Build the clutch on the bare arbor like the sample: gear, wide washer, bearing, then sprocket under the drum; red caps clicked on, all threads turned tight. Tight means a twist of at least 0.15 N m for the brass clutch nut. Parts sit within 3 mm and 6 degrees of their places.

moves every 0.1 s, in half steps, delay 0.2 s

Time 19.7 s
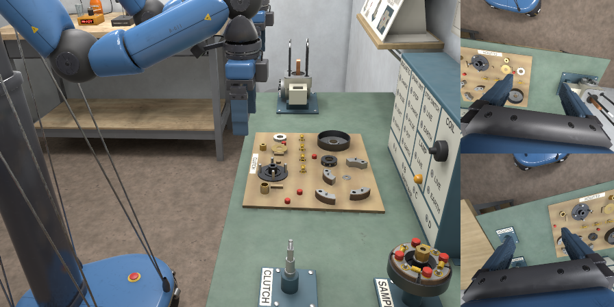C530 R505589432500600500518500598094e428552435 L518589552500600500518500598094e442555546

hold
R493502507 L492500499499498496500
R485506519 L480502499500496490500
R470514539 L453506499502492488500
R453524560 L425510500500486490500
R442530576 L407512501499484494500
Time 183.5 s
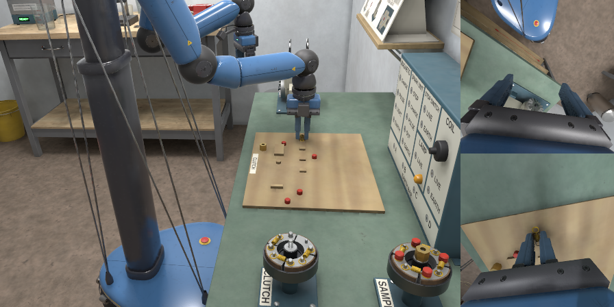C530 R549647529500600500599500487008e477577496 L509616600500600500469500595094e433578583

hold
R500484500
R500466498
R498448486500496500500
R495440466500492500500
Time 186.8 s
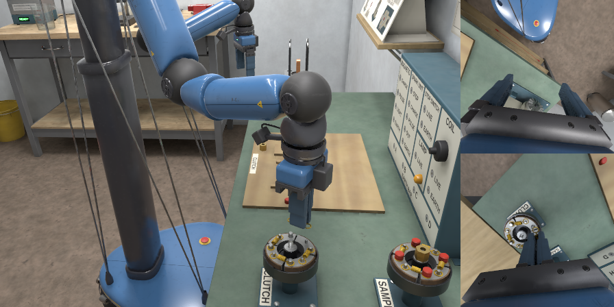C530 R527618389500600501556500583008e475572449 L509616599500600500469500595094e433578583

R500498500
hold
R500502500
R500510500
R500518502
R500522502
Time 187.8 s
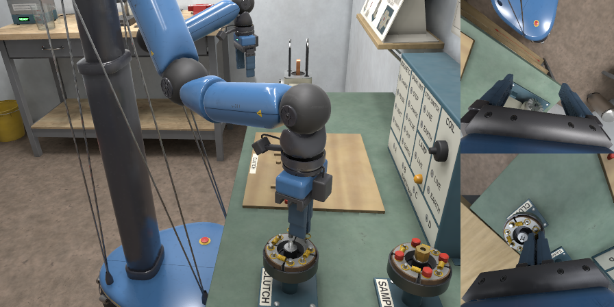C530 R527623388500600500556500583008e475572448 L509616600500600500469500595094e433578583

R500510500
hold
R500502500
hold
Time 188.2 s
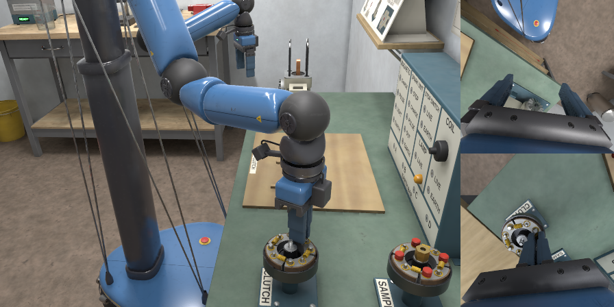C530 R526625388500600500556500583008e475572449 L509616600500600500469500595094e433578583

hold
R500500500500500500506
hold
hold
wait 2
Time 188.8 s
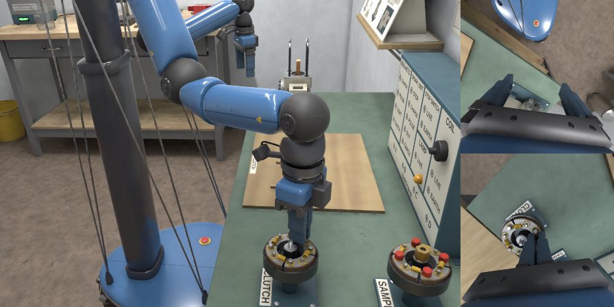C530 R527626388500600500556500583008e475572449 L509616600500600500469500595094e433578583

hold
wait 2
R500486500
R501470504
R506460523500498500500
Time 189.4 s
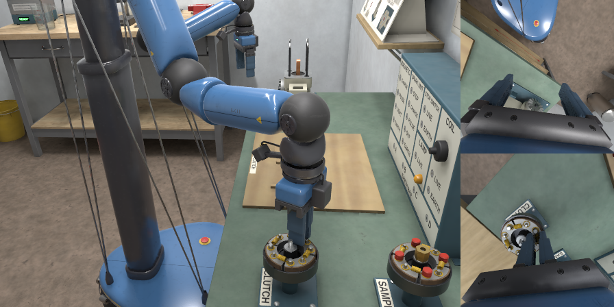C530 R526625388500600500556500583014e475572449 L509616600500600500469500595094e433578583

R512462551
R518482576500496500500
R523504593500494500511
R524522597
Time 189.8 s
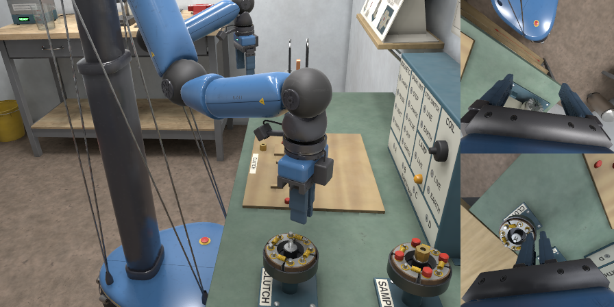C530 R529618395500600500555500583014e475573451 L509616599500600500469500595094e433578583

R524532595500496500500
R523538593502494500500
R523540593502494500500
R523538593500494500500
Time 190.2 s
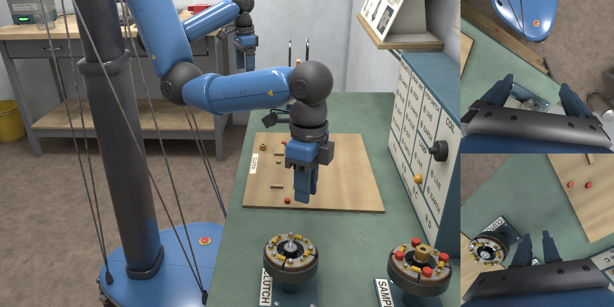C530 R534623417500600499552501585025e471578463 L509616600500600500469500595094e433578583

R523534593
R524528595502496500500
R524520597502494500500
R523514602502494500500
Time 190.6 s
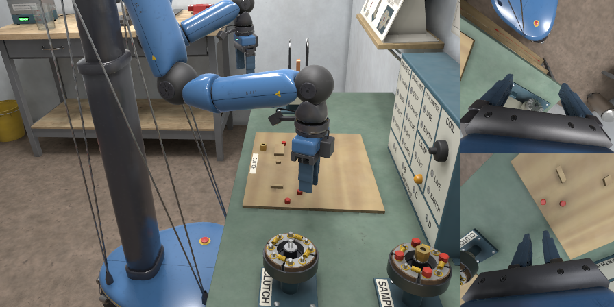C530 R539631438500600499549501587025e468580472 L509616600500600500469500595094e433578583

R525508601502494500500
R526506599
R526504599500496498500
R525504601500494498500
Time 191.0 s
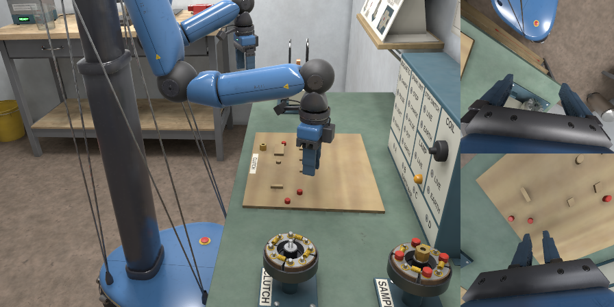C530 R544634460499600500545500589025e467581477 L509616600500600500469500595094e433578583

R525504601502494500500
R526504599502494500500
R526504595502494500500
R521510582
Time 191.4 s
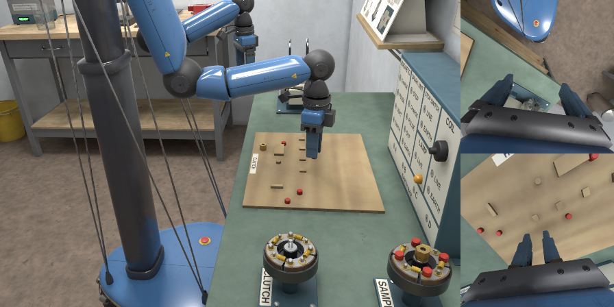C530 R550635483500600500541500591025e469580482 L509616600500600500469500595094e433578583

R517514564500498500500
R508518537500498500500
R502520514
R500512502
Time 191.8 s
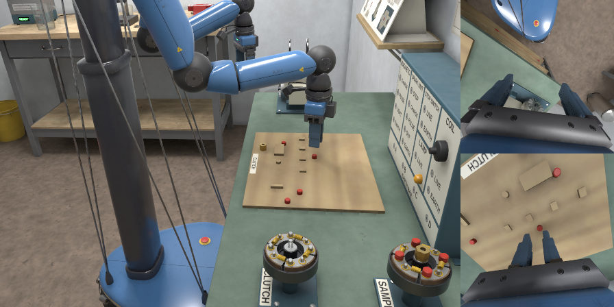C530 R554638499500600499539501592025e475579487 L509616600500600500469500595094e433578583

R500504500
R500500500
hold
hold
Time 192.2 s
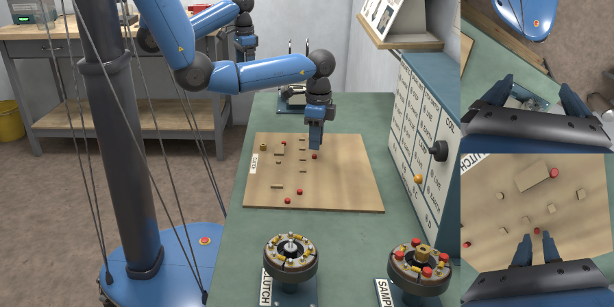C530 R554640500500600500539500592025e476578487 L509616600500600500469500595094e433578583

R500510500
R498520498
R498528498
R498532500
R500524500
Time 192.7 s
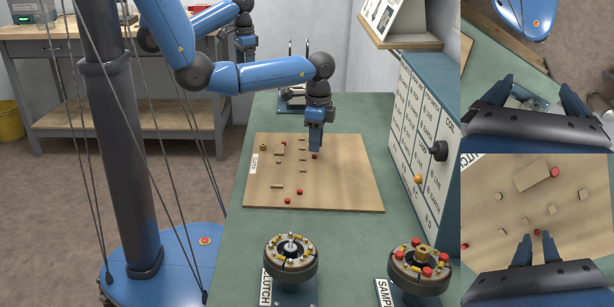C530 R554643500500600500539500592025e476578487 L509616600500600500469500595094e433578583

R502514500
hold
R500500500
R500500500500500500482
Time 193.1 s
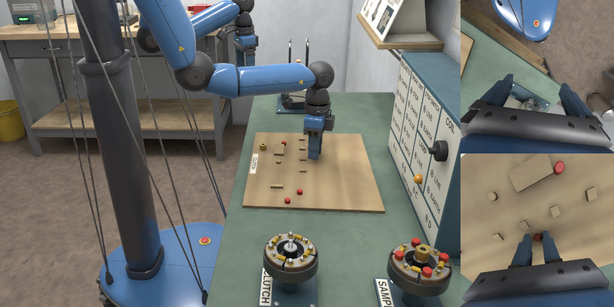C530 R554648500500600500539500592025e476578487 L509616600500600500469500595094e433578583

hold
hold
hold
hold
hold
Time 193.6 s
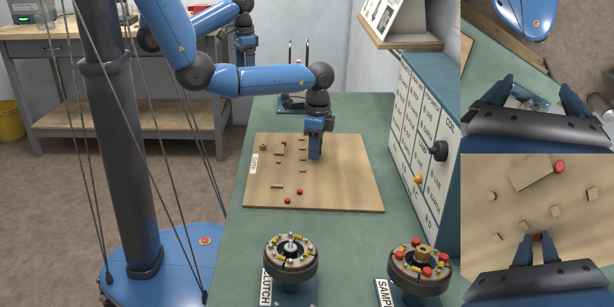C530 R554648500500600500539500592015e476578487 L509616600500600500469500595094e433578583

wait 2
R498484500
R498468498
R496448488
R492438473
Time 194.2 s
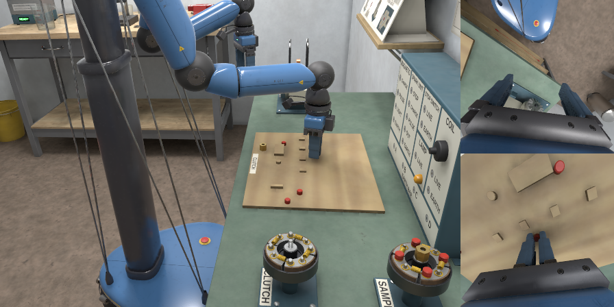C530 R554647500500600500539500592013e476578487 L509616600500600500469500595094e433578583

R482458442
R476484413
R471496397
R471498395500500500500
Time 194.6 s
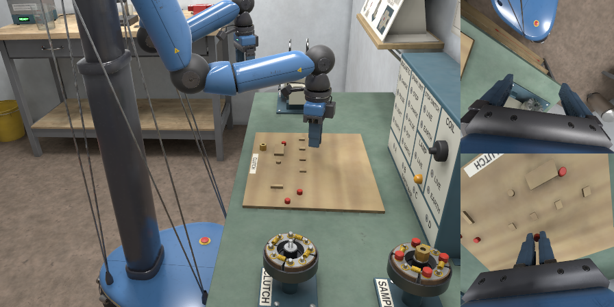C530 R552636493500600500539500592013e473579485 L509616600500600500469500595094e433578583

R471498397
R471498397
R469498400
R469496400
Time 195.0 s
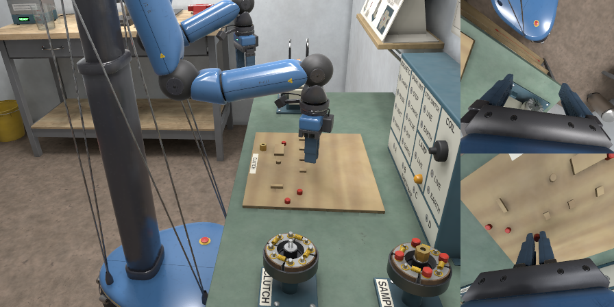C530 R546635470500600501539499592013e467581480 L509616599500600500469500595094e433578583

R471486399
R473478399
R474468403
R473458407
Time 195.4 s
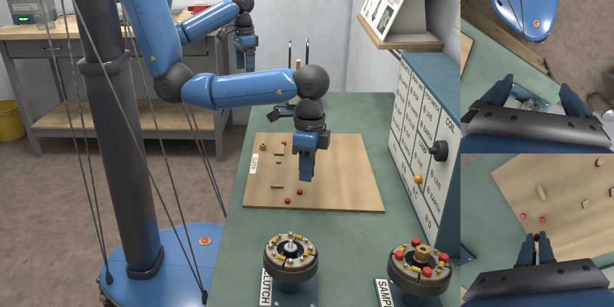C530 R539634448500600501539499592013e465581476 L509616600500600500469500595094e433578583

R475452409
R475448411
R475452411
R475458407
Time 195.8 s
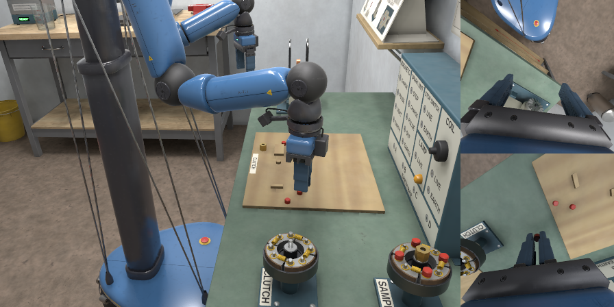C530 R533625427500600500539499592013e467580469 L509616600500600500469500595094e433578583

R475474407
R473490409
R477500421
R481504434
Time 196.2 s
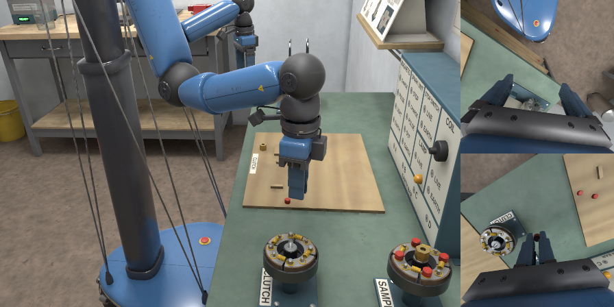C530 R528617406500600501539500592013e471577459 L509616600500600500469500595094e433578583

R486504454
R492502473
R498502488
R500500498
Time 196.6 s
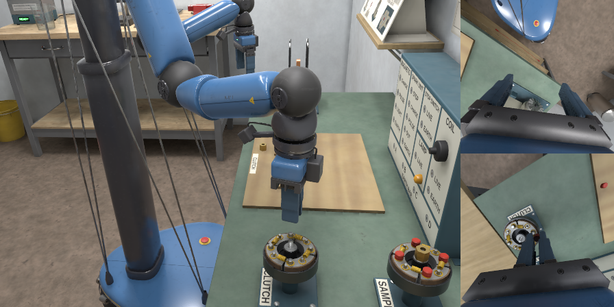C530 R523617392500600501539500592013e473574451 L509616599500600500469500595094e433578583

hold
hold
R500500500
hold
hold
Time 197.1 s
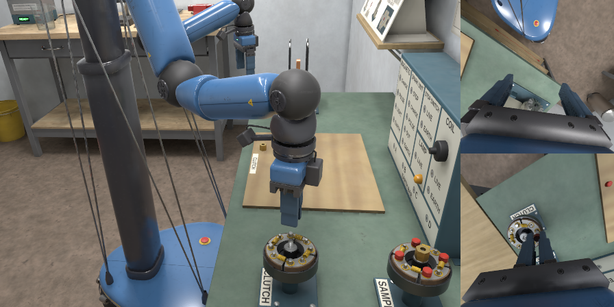C530 R523617390500600500539500592013e473573451 L509616600500600500469500595094e433578583

hold
R500512500
R500522502
R500524502
R500518500
R500514498
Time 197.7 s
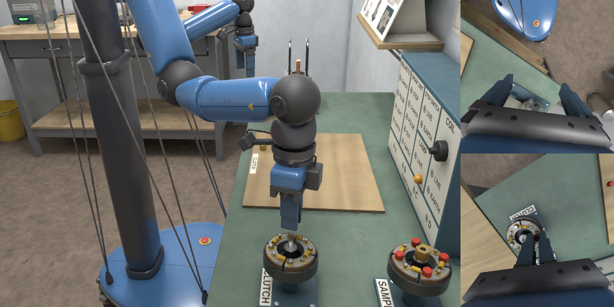C530 R523620390500600500539500592013e473573451 L509616600500600500469500595094e433578583

R500510498
R500506500
hold
hold
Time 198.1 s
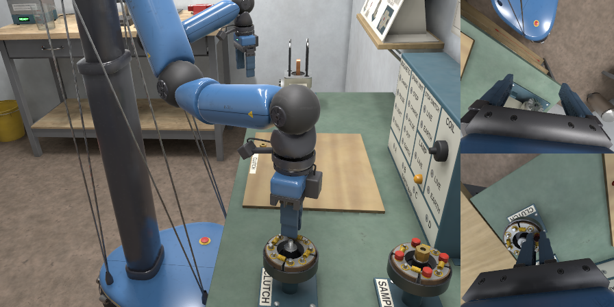C530 R523624390500600500539500592013e473574451 L509616600500600500469500595094e433578583

R500500500500500500510
R500500500500500500507
hold
hold
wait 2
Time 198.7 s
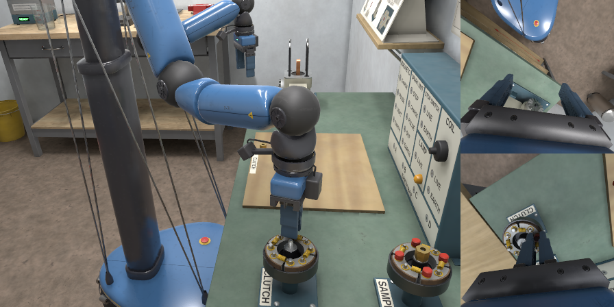C530 R523624390500600500539500592017e473574451 L509616600500600500469500595094e433578583

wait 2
R500492500
R500486500
R500488500
R498494500
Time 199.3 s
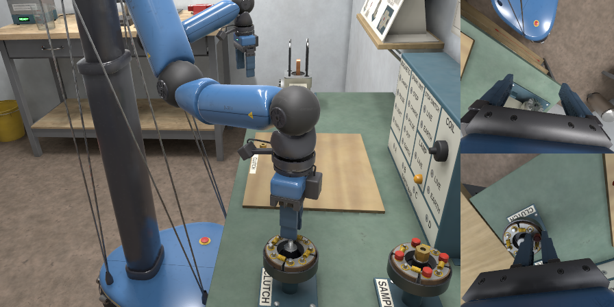C530 R523623390500600500539500592020e473574451 L509616600500600500469500595094e433578583

hold
hold
R500500500500500500480
hold
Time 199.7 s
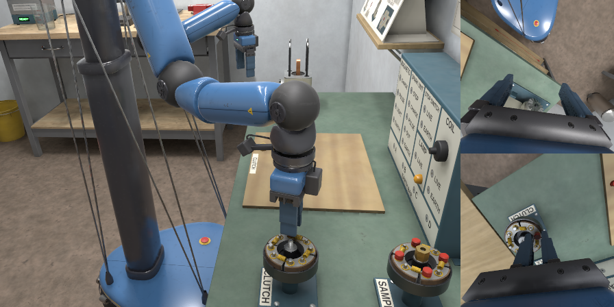C530 R523622390500600500539500592020e473574451 L509616600500600500469500595094e433578583

hold
hold
hold
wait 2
R500506500
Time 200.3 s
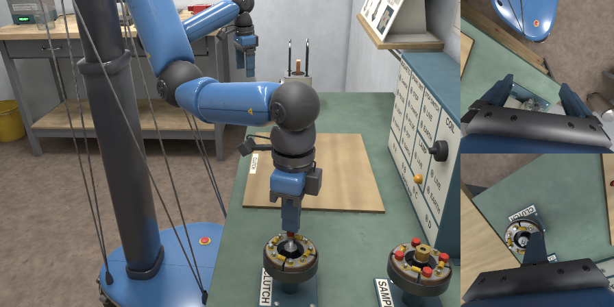C530 R523622390500600500539500592000e473573451 L509616600500600500469500595094e433578583

R500514500
R498518502
R498524500
R498530500
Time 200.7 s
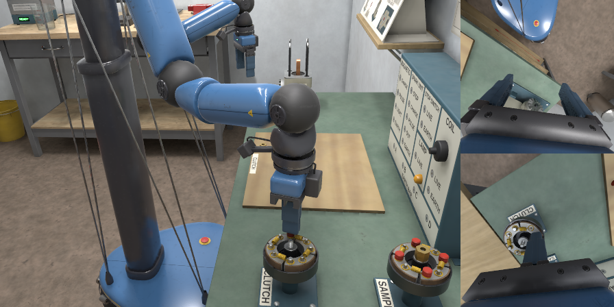C530 R523623390500600500539500592000e473573451 L509616600500600500469500595094e433578583

R498536500
hold
hold
hold
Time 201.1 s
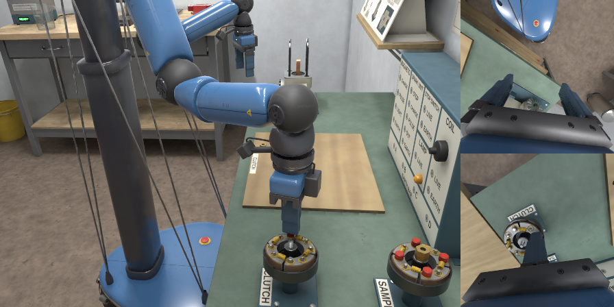C530 R523623390501600499539501592000e473573451 L508617601501600500469500595094e433578583

R498524500
R498512500
R498506500
R498502500
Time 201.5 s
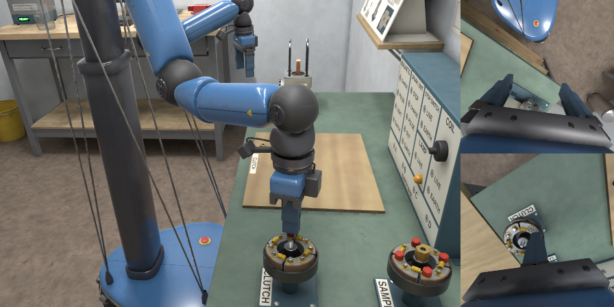C530 R523623390500600499539501592000e473574451 L509617600500600500469500595094e433578583

R498500500
hold
R500498500
R500496500
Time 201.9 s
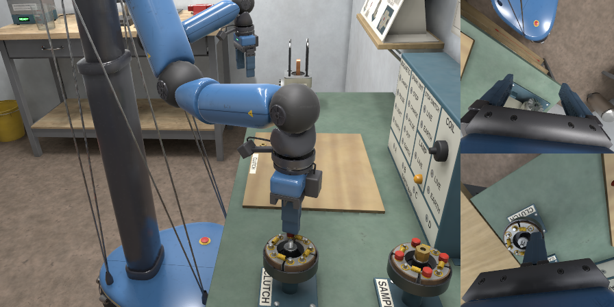C530 R523623390500600500539500592000e472574451 L509616600500600500469500595094e433578583

R500484500
R501474508
R504474536
R505482570500500500524
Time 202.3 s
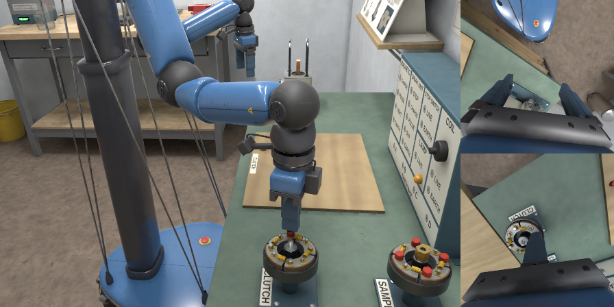C530 R523620390500600500539500592000e473574451 L509616599500600500469500595094e433578583

R509500590
R510516598
R510528600
R512536597
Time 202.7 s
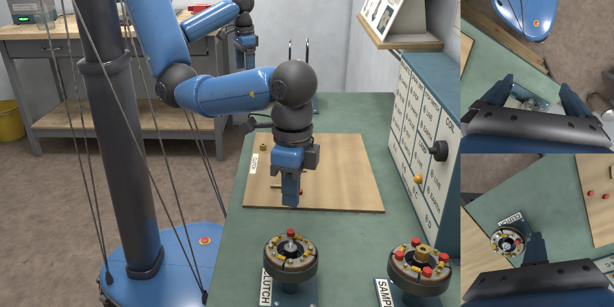C530 R525619406500600500539500592000e470577459 L509616600500600500469500595094e433578583

R511540593
R509542592
R509542592
R508542588
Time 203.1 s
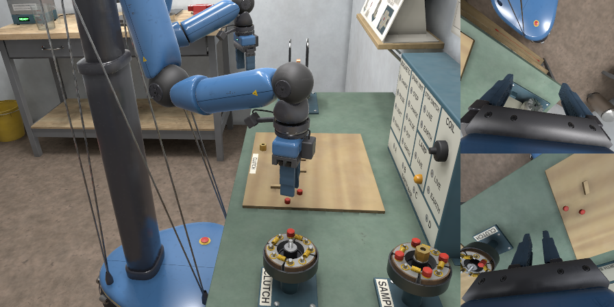C530 R527627428500600500539501592024e463581471 L509616600500600500469500595094e433578583

R508540572
R506538552
R503534530
R502524512
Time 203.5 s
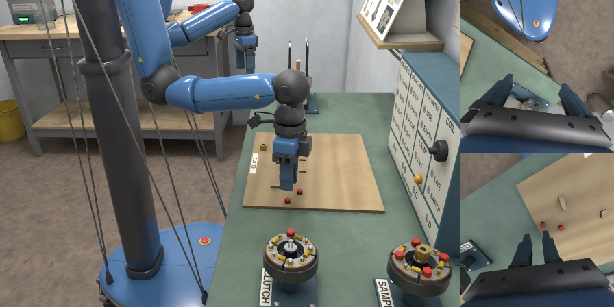C530 R529636445500600500539501592024e457582478 L509616600500600500469500595094e433578583

R500512502
hold
hold
hold
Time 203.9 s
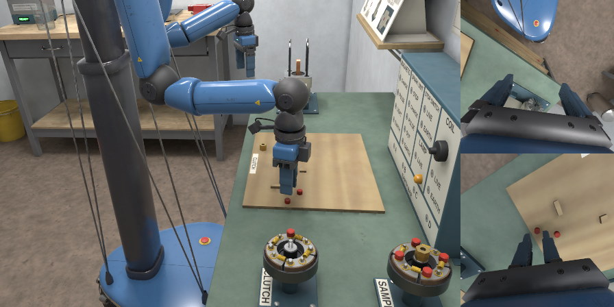C530 R529640448500600500539500592024e455583479 L509616600500600500469500595094e433578583

hold
R498510500
R498522500
R498530500
R500532500
R500524500
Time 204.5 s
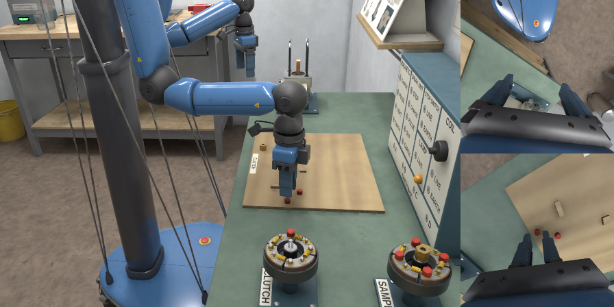C530 R529643448500600500539500592024e455583479 L509616600500600500469500595094e433578583

R500514500
hold
hold
R500500500500500500483
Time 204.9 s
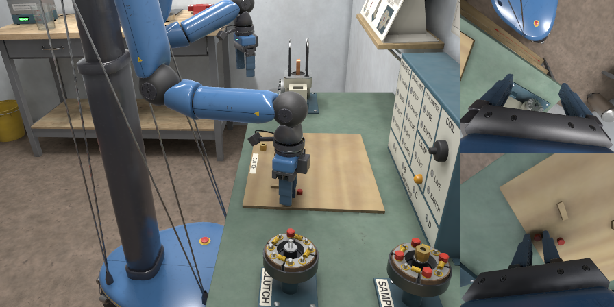C530 R529648448500600500539500592024e455583479 L509616600500600500469500595094e433578583

hold
hold
hold
hold
hold
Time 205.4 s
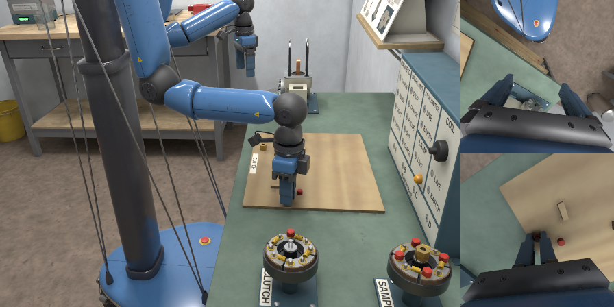C530 R529648448500600500539500592014e455583479 L509616600500600500469500595094e433578583

hold
hold
R500484500
R500468500
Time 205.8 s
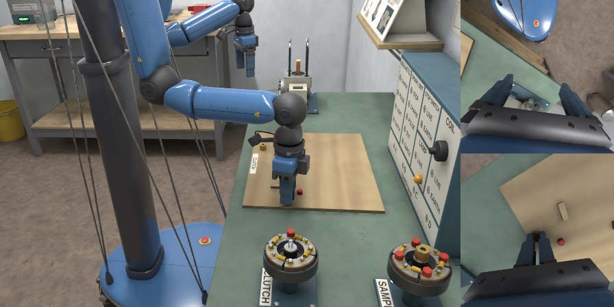C530 R529648448500600500539500592013e455583479 L509616600500600500469500595094e433578583

R497446492
R494430479
R488434449
R481448420
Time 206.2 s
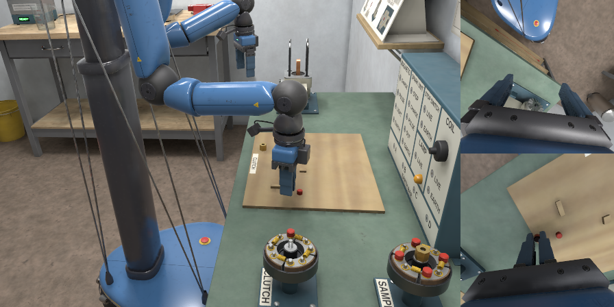C530 R528639446500600500539500592013e455583479 L509616600500600500469500595094e433578583

R479454406
R476456405
R476456405
R479456406
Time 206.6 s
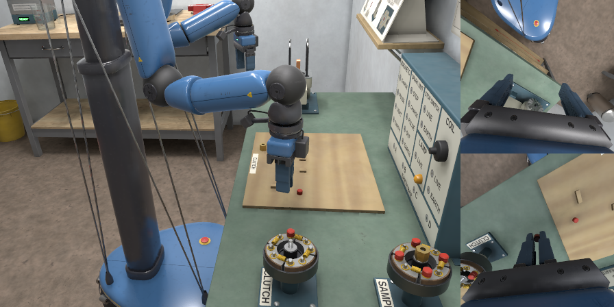C530 R524627429500600501539499592013e459582475 L509616600500600500469500595094e433578583

R479460406
R476466403
R476478403
R478492404
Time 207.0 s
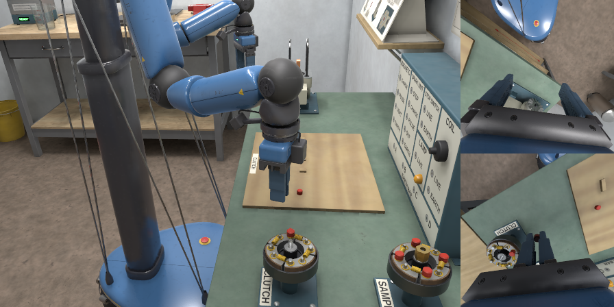C530 R519618408500600500539500592013e465580465 L509616600500600500469500595094e433578583

R480500416
R483504434
R489506455
R494504473
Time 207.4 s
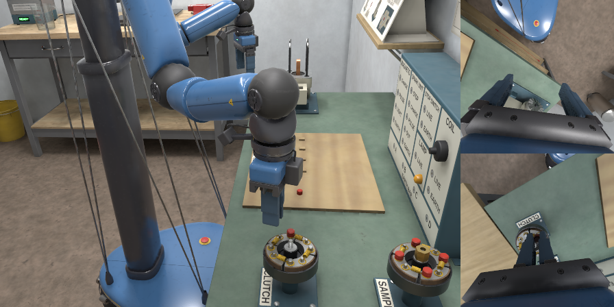C530 R514617388500600501539500592013e469575452 L509616599500600500469500595094e433578583

R498500486
hold
hold
hold
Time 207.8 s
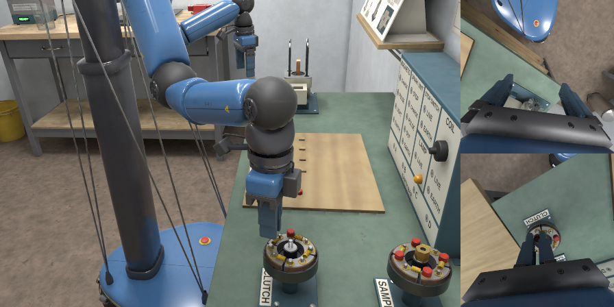C530 R513617383500600500539500592013e470573448 L509616600500600500469500595094e433578583

hold
R500512500
R500524500
R500524500
R500518500
